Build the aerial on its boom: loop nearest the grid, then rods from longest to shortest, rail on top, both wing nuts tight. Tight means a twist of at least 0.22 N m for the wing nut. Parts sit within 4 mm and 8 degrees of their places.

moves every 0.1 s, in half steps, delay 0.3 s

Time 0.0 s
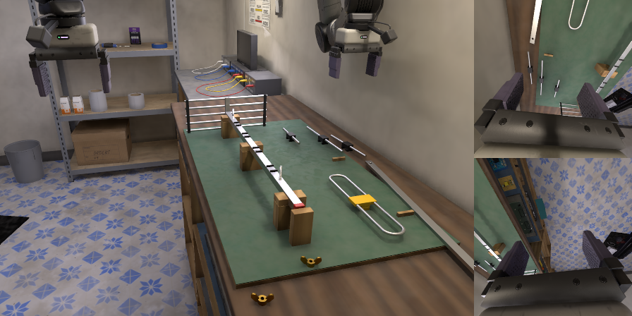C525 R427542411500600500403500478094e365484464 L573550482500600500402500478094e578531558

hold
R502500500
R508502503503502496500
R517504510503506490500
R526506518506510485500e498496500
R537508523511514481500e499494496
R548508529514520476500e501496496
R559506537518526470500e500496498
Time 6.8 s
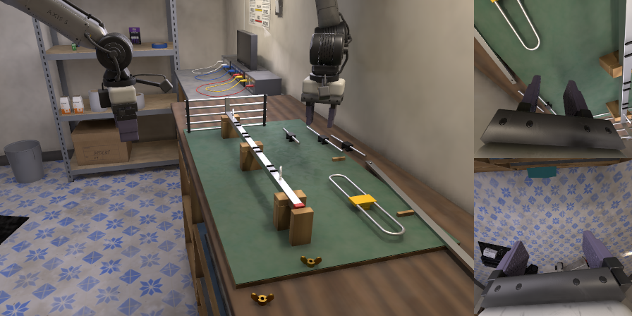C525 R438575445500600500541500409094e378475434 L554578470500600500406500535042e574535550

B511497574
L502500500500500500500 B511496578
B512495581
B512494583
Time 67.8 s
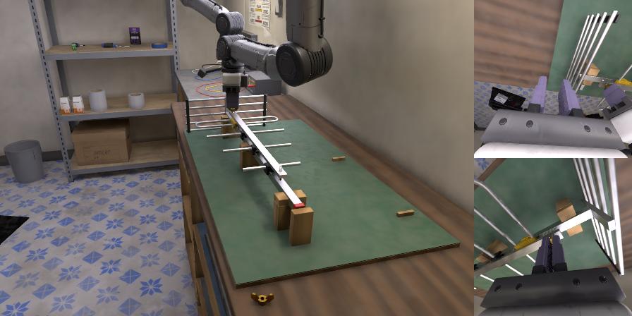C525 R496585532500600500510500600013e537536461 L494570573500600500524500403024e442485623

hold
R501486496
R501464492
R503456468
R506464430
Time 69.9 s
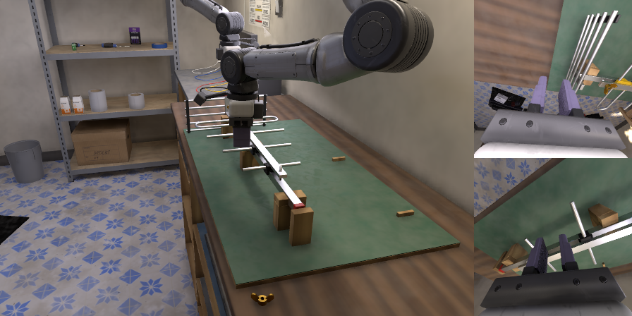C525 R503584443500600500507500600024e555510383 L494570573500600500524500403024e442485623

R512526376
R510526376e481434451
R510526374498498500500
R510526374
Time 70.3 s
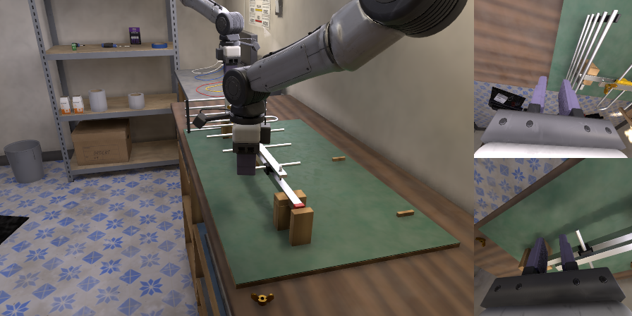C525 R505589417500600500506500600024e553495369 L494570573500600500524500403024e442485623

R512526376500498500500
R510526376
R509524382
R509522396
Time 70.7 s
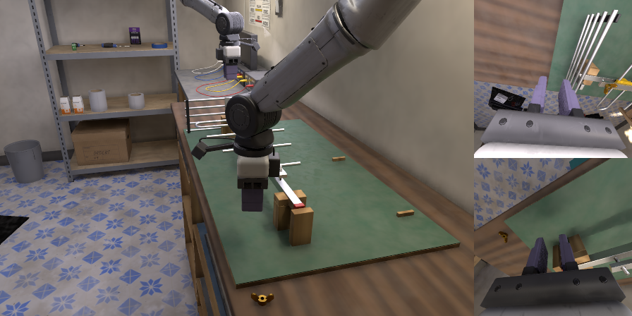C525 R507595391500600500505500600024e549484362 L494570573500600500524500403024e442485623

R506516416
R505512440
R503506464
R502504484500498500500
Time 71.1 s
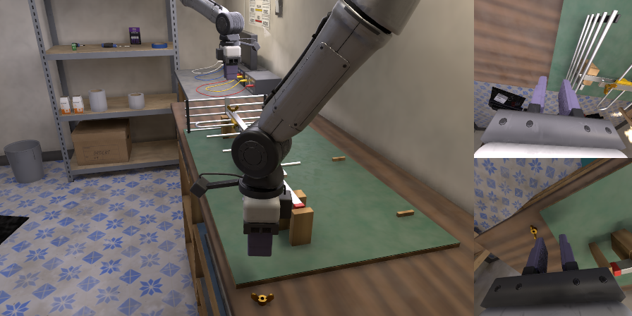C525 R508600368500600500504500600024e546482360 L494570573500600500524500403024e442485623

R501502494
hold
R500500500
hold
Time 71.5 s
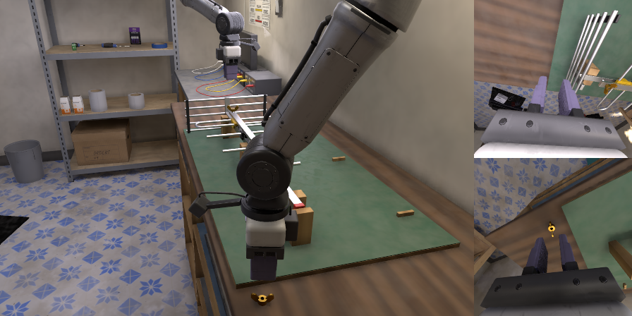C525 R509601361500600500503500600024e545482360 L494570573500600500524500403024e442485623

hold
R500520498500502500500
R498540498500504500500
R496550501500504500500e493548521
R498546500e495544521
R502536498
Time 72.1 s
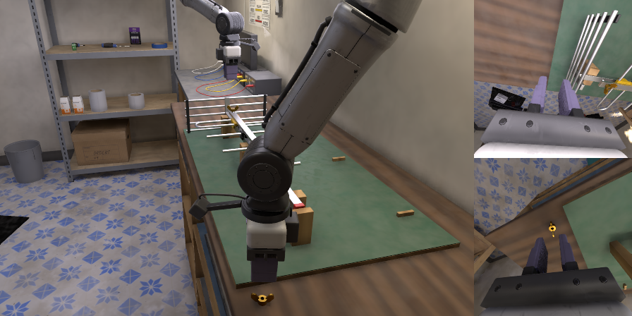C525 R509604360500600500504500600024e544485361 L494570573500600500524500403024e442485623

R500526498
R498514500
hold
hold
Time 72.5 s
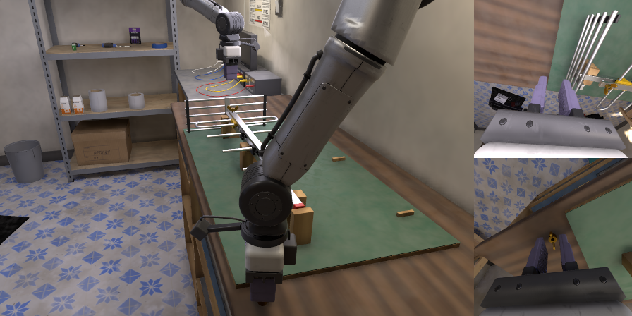C525 R509612360500600500506500600024e543493365 L494570573500600500524500403024e442485623

R500500500500502500477
hold
R500500500500500500500
hold
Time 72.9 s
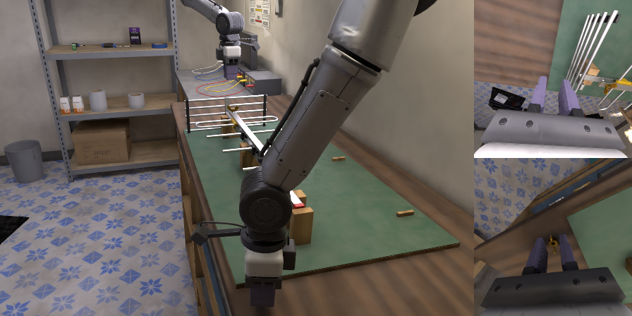C525 R508614360500600500506500600024e543493365 L494570573500600500524500403024e442486623

hold
hold
R500496500 L501500496
R500478502 L501502478500504500500
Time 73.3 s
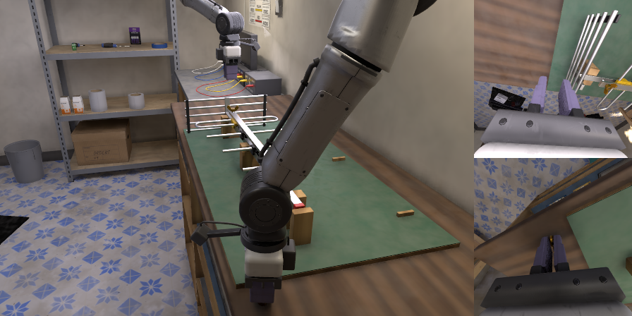C525 R508614360500600500506500600003e543493365 L494570573500600500524500403024e442486623

R501458508 L502506456500510500500
R508442527 L504510428500516500500
R514436557 L507512410500522500500
R518440583 L507514396500526500500
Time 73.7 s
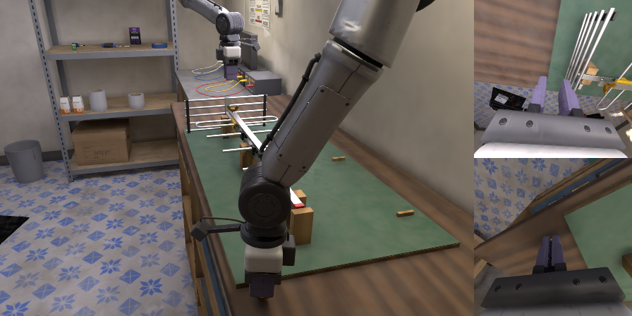C525 R508609361500600500506500600003e544489363 L494571569500600500521500402024e441489620

R522448598 L508514390500528500500
R523454606 L507514394500526500500
R525456609e525492506 L507512410500522500500
R525456611 L505508434500516500500
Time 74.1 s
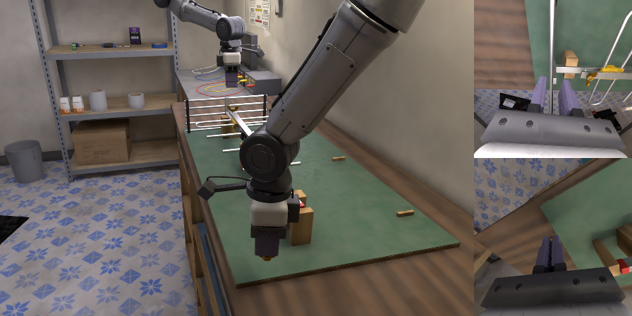C525 R512597376500600500506500600003e549480360 L495574548500600500503500400024e439505603

R525458611 L503506454500510500500
R523458608 L501504476
R523458606 L499502490500502500500
R520462598
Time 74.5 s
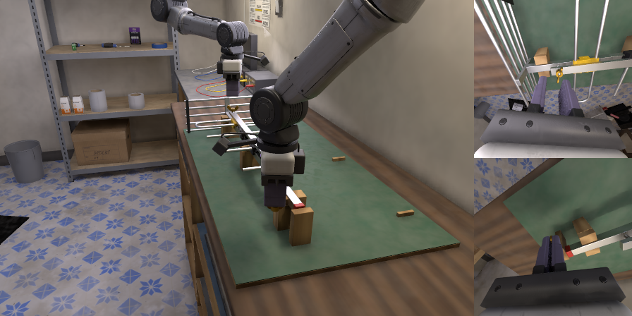C525 R517588399500600500506500600003e554479361 L496576533500600501491501400024e441514591

R516468583 L500500500
R514476561
R510484542
R505492523
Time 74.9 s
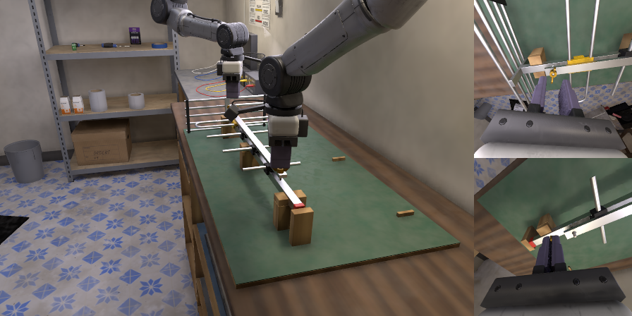C525 R521579419500600500506500600003e557484364 L496576532500600501490501401024e441514590

R503496510
hold
hold
hold
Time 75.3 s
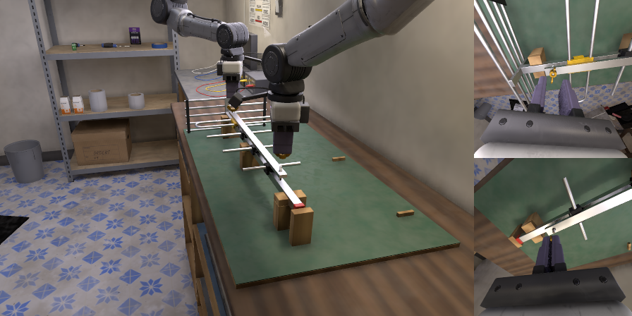C525 R523577425500600500506500600003e559486366 L496576532500600501490501401024e441514590

R498510502e507510509 L500514500
R496520501 L500528500
R496524501 L500534500
R496520497 L500530500
R498516500 L500526500
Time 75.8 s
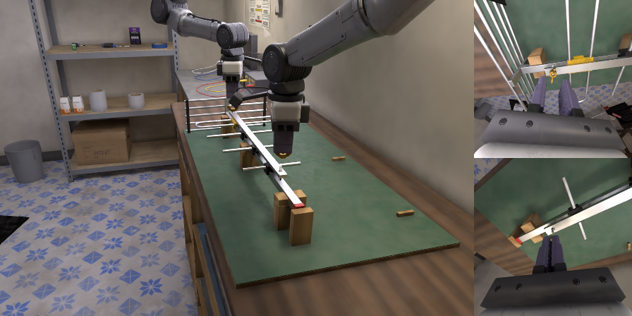C525 R523578425500600500506500600003e560488368 L496578532500600501490501401024e441515589

R502514500 L500518500
R500510500 L500510500
R500508500 Le507502507
R500508500
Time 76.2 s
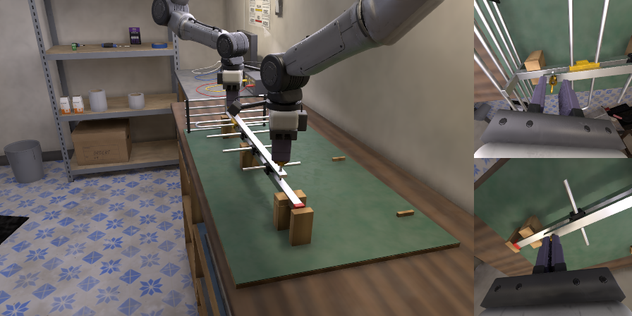C525 R522582425500600500506500600003e560490369 L496584532500600501490501401024e442516589

R502508500
hold
R500502500
hold
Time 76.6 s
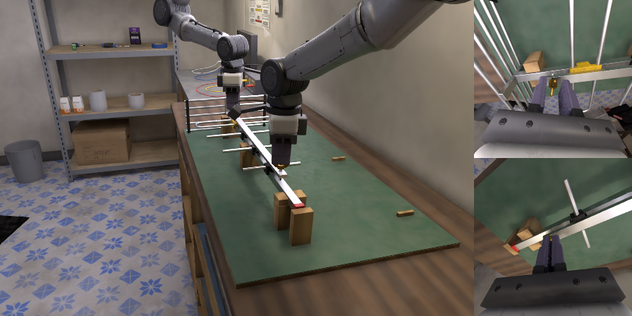C525 R522584425500600500506500600003e560491369 L497585532500600501490501401024e443516589

hold
L500500500500500500476
hold
hold
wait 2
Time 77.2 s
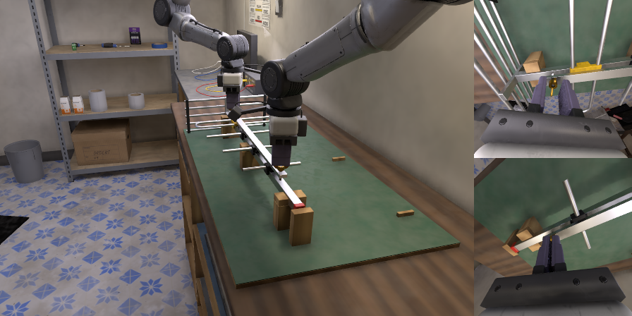C525 R522585425500600500506500600003e560491369 L496585532500600501490501401022e443516589

hold
R500502500500526500500 L500500500500526500500
R500502500500570500500 L500500500500570500500
R500502500500604500500 L500500500500602500500
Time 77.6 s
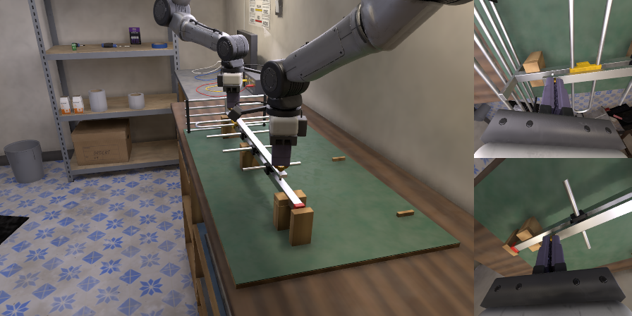C525 R522585425500600500506500600003e560491369 L496585532500600500490501401003e443516589

R500502500500616500500 L500500500500614500500
R500502500500618500500e473498488 L500500500500616500500
R500502498500616500500 L500500502500616500500
R498502498500618500500 L502500502502618500500
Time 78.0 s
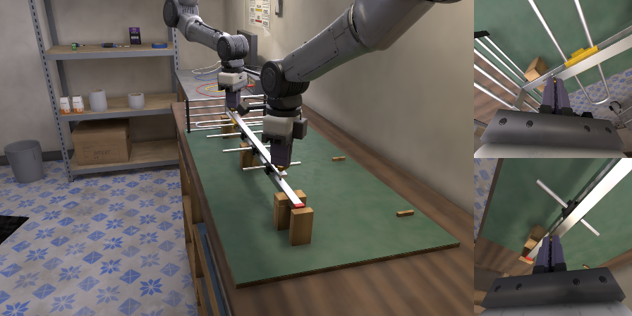C525 R522585425500600500564500577003e554491367 L496585531500600500433500426002e453518598

R498502498500618500500 L502500502502618500500
R498502498500618502500 L502500502500616500500
R498502498500618502500 L502500502500616500500
R496502497500618502500e477498493 L502500502500616498500
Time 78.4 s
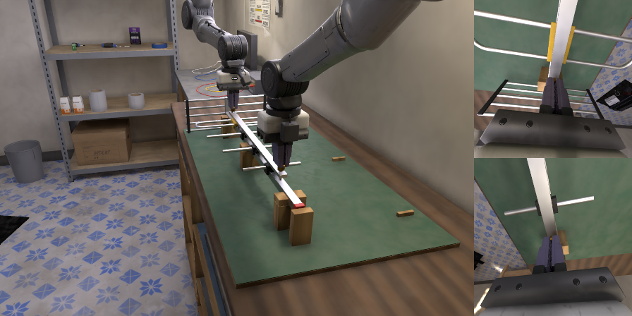C525 R522585425501600500600499505003e548490365 L496585531500600500400500500002e467520606

R496502497500618500500 L502500502500616498500
R496502497500618500500 L504500501500616498500e581502514
R496502499500618500500 L504500501500618498500
R496502499500618500500 L504500501500618498500
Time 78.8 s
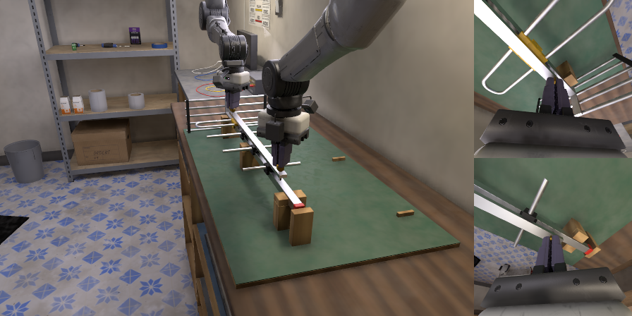C525 R523585425501600500571500429003e543490363 L496585532500600500433500574002e481521610

R496502499502620500500e473498494 L504500501500616498500
R496502499502620500500 L504500499500616498500
R496502501502618500500 L504500499500616500500
R496502501500618500500 L504500499500616500500
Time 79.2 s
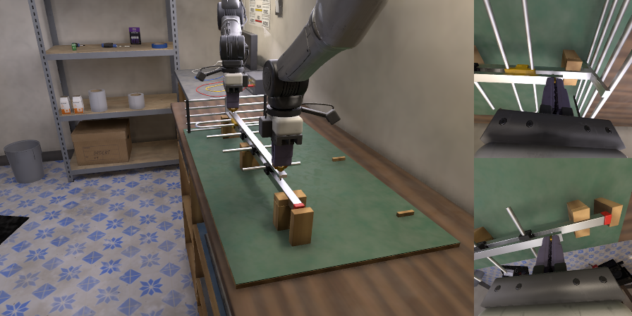C525 R523585425501600499494500400003e537489362 L496585532500600500510500599002e498520612

R496502501500618500500 L504500499498616500500e569494486
R496502501500594500500 L505500497498592500500
R496502501500548500500 L503500496500548498500
hold
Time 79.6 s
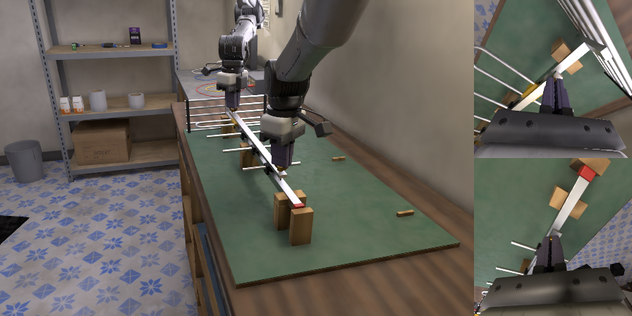C525 R523585425500600499422500438003e529489361 L496585532500600500581500559002e515519609

hold
R497502504500502500540 L503500496498498500540
R497502504500502500540 L503500496498498500540
R497502504500500500540 L503500496498500500540
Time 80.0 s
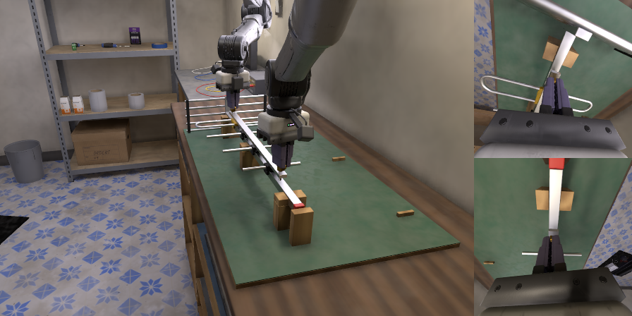C525 R523585425500600499411500455003e527488361 L496585532500600501591499540002e518519608

R497502504500500500540 L503500496498500500540
R498502502500500500539 L503500496498498500540
L500500498500498500500
hold
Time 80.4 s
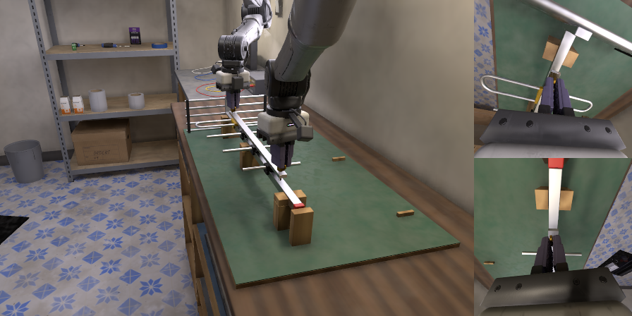C525 R522585425500600500410500455015e527489361 L496585532500600500592500540014e519519608

hold
hold
hold
R500498500500492500500 L500500500500492500500
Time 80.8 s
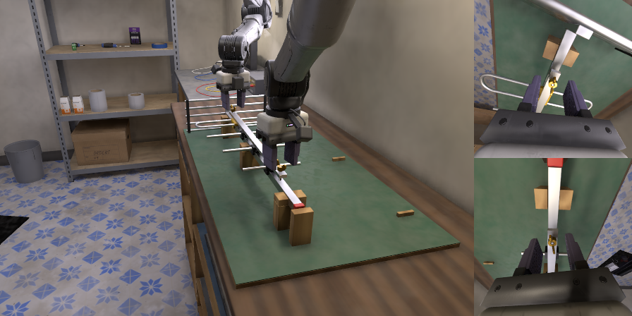C525 R522585425500600499410500455043e527489361 L496585532500600500591500541045e518519608

R500498500500450500500e524500501 L500500500500450500500
R500500500500404500500 L500500500500404500500
R502502500500380500500 L498500502500380500500
R500500500500376500500 L500500500500376500500
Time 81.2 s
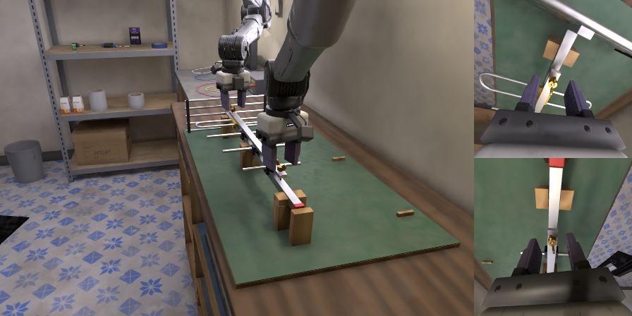C525 R522585425500600499417500444045e528489361 L497585532500600500585500553045e515520609

R500500500500376500500 L500500500500376500500
R500500500500376502500e540502506 L500500500500376498500
R500500500500376502500 L498500500500376498500
R502500500500376500500 L500500500500376498500
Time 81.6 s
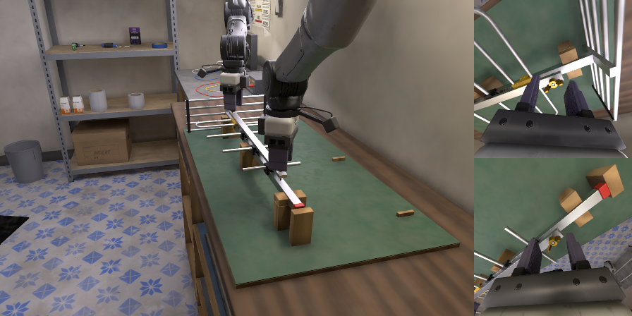C525 R522585425501600500490500400045e536489362 L497585532499600500513500599045e496521611

R498500500500376500500 L500500500500376500500
R500500500500376500500 L500500500500376500500
R502500500500376500500e535502509 L500500500500376498500
R500500500500374500500 L500500500500376498500
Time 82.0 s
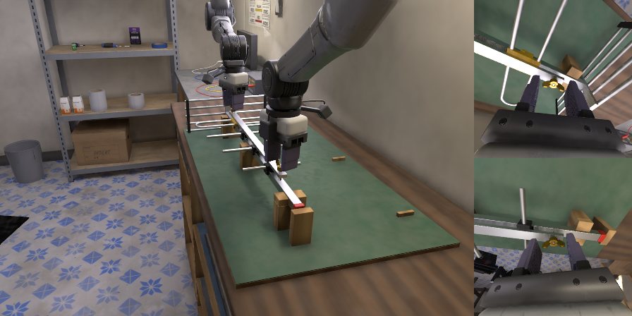C525 R522585425500600500572500430045e542490363 L496585532500600500431500572045e479521609

R500500500498374500500 L500500500500376500500
R498500500498376500500 L500500500500376500500
R500498500500376500500 L500500498500376500500
R500500500500376502500e536502513 L500500500500376498500
